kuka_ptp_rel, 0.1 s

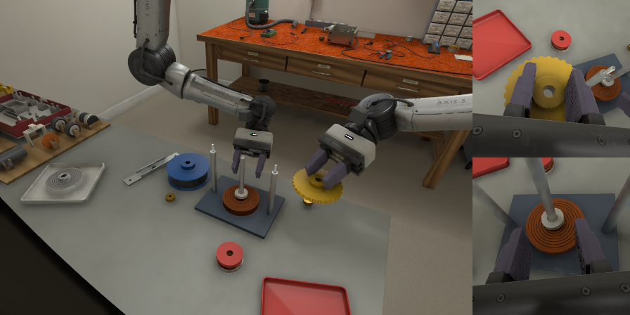R joints 5 20 -117 96 -68 -85 -76, 57 1 82, 80 37 -46, 42 -91 -1, 50. L joints -32 52 -73 122 -89 -65 -76, 66 187 176, 85 -22 -47, -25 -97 0, 34. Torso joints 755. Base. Camera 494 321 531, -62 -50 -61, -64 77 2

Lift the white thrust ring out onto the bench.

R: PTP_REL {A1 -0.01, A2 -0.05, A3 0.01, A4 -0.02, A5 0.01, A6 0.00, A7 -0.01}
L: PTP_REL {A1 1.37, A2 -1.37, A3 -0.10, A4 -4.36, A5 -1.13, A6 1.44, A7 2.82}
L: GRIP(0.0)
